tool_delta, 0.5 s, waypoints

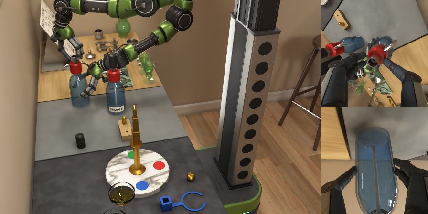R -373 875 1418, -64 59 -49, 61 0 -80, 76, tips 0 -46 145, 12 48 147, -12 47 147. L -377 707 1416, 27 95 -12, -87 30 39, 39, tips 0 29 145, 12 -27 147, -12 -27 147. Base. Camera 951, 0 57 82, 100 0 0

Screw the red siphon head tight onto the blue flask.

R499500499500500500485t500529494i500474497m500474497 L500498499500500500486t500491501i500511500m500511500 B500500500
